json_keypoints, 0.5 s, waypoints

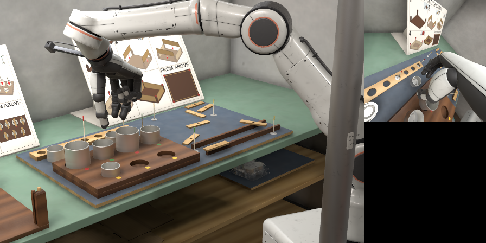R 534 456 904, 0 0 -100, 73 -68 0, 53, tips 22 29 177, 34 103 178, 9 104 178, -14 57 94, -30 55 85. Base. Camera -908 773 1413, 89 -32 -34, -34 -94 -1
{"arm": {"points": [533.7, 455.7, 1024.3, 507.2, 481.0, 904.3, 560.8, 430.8, 904.4], "thumb": [21.5, 29.1, 176.9], "index": [33.6, 103.4, 177.9], "middle": [8.9, 104.0, 178.3], "ring": [-13.8, 57.1, 93.6], "little": [-30.0, 55.2, 84.8]}, "base": [0.0, 0.0, 0.000]}

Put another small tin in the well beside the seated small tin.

{"arm": {"points": [555.1, 450.3, 991.4, 528.6, 475.3, 871.2, 582.5, 424.9, 871.5], "thumb": [21.6, 28.9, 176.9], "index": [33.4, 102.9, 177.9], "middle": [8.9, 104.3, 178.4], "ring": [-13.9, 57.2, 93.0], "little": [-29.6, 55.1, 84.8]}, "base": [0.1, 0.0, 0.000]}
